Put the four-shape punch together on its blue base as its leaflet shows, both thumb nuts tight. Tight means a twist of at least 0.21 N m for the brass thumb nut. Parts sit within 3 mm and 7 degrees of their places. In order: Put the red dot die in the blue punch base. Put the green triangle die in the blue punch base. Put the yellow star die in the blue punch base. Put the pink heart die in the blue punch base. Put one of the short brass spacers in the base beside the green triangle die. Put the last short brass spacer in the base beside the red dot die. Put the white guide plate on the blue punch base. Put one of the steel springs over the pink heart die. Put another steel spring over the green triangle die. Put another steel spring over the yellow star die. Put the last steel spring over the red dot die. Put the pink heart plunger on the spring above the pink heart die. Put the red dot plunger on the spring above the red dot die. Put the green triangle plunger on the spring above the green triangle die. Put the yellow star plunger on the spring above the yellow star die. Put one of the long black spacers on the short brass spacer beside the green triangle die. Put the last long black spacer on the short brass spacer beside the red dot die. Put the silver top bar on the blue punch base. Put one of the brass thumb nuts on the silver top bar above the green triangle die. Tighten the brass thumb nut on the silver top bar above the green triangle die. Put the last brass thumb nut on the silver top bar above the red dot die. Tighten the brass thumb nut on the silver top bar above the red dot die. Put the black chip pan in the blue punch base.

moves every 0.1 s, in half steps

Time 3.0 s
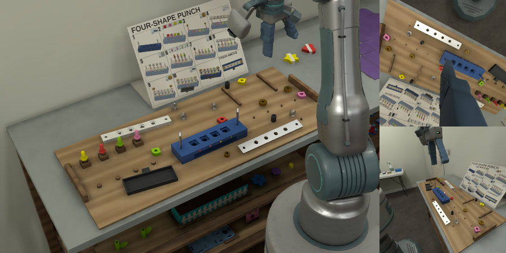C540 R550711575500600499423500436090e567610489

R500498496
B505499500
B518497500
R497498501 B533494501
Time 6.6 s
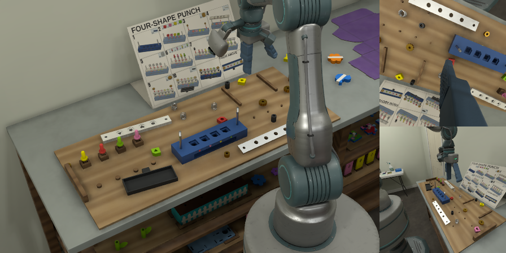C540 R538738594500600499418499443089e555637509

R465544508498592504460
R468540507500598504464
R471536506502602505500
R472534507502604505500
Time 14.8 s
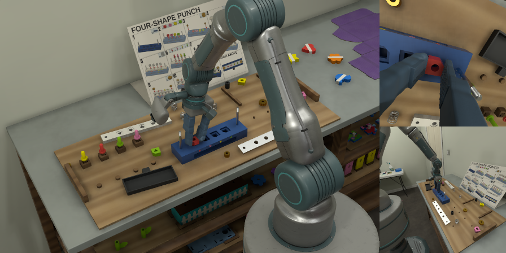C540 R491782561487598485415481451025e532646518

R501504503
hold
R502498501
hold
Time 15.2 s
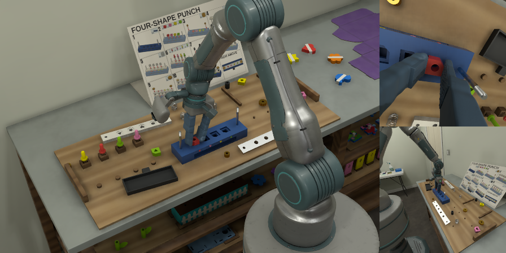C540 R491783562487598483415480451025e532647520

R501500503
R500500500504500500500
R501502498508500497500
R501502498511500496500
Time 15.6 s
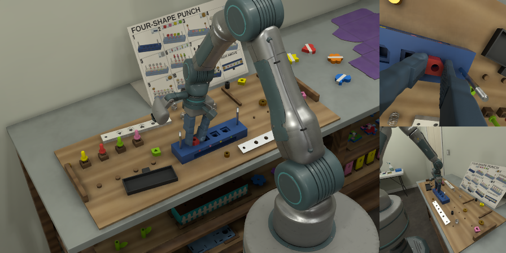C540 R491783562488598487415483451025e532647519

R500504496511500496500
R500500496507500499500
hold
hold
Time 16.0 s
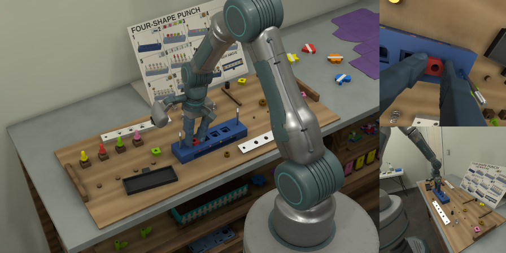C540 R491784562489599491415486450025e531646518

R501498498500500500510
R501498498502500501509
hold
hold
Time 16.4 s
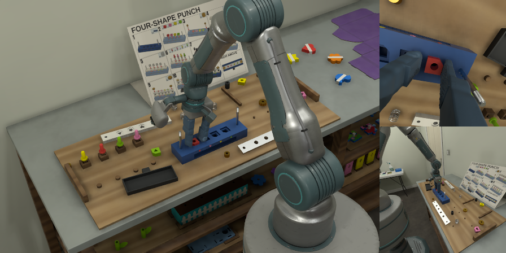C540 R491784562489599492415486450034e531646517

R501500498
R499498497
R499484497
R499462497
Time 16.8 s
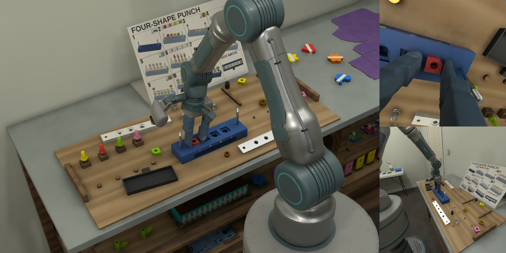C540 R491782562489599491415486450034e531646517

R499430497500496500500
R499400497500492500500
R479402492500470500500
R444432487500436500500
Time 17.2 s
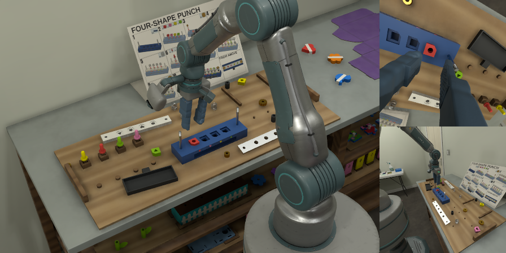C540 R488764561490599491423486437034e537640508

R419472484501410498500
R411502482501402498500
R419526484502400501500
R432546485502400501500
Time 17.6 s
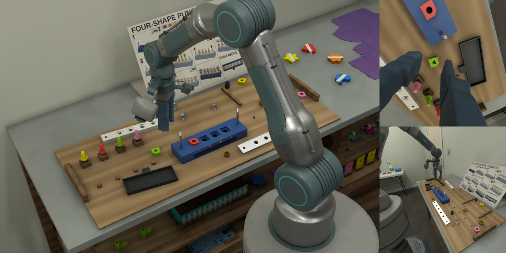C540 R470766558499599487483487402034e526644510

R450568489501412503500
R470586493501430503500
R488584497501454503500
R499566497502478501500
